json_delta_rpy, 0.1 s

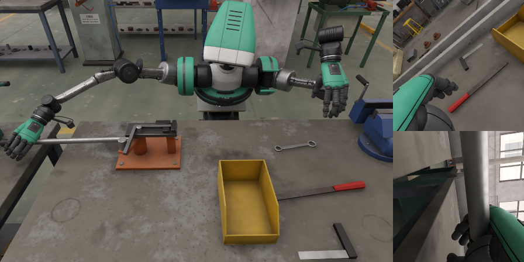R 598 -820 44, 38 -64 -67, 93 26 27, 20, tips 15 30 124, 21 65 125, 4 65 125, -12 65 122, -27 68 109. L 565 263 242, 1 0 -100, -100 -1 -1, 96, tips 15 12 123, 21 -106 124, 4 -106 125, -13 -107 122, -28 -104 102. Camera 1270 -163 707, -77 1 -64, 1 100 0

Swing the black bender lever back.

{"right": {"grip": 0.06}}
